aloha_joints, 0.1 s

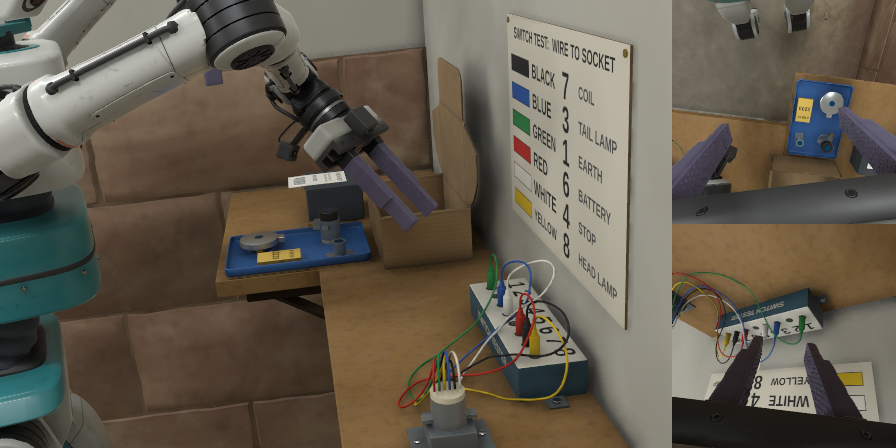R joints 115 24 -119 101 -108 94 -54, 554 -239 158, 44 -55 -71, 79 62 0, 50. L joints 127 16 -83 91 -52 105 -97, 342 26 351, 0 0 -100, 0 100 0, 128. Torso joints 360. Camera 135 -1183 507, 29 90 -33, 94 -34 -10
[2.224, 0.281, -1.441, 1.591, -0.915, 1.832, -1.700, 1.00, 2.000, 0.411, -2.085, 1.768, -1.886, 1.633, -0.940, 0.39, 0.360]

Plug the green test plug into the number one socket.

done
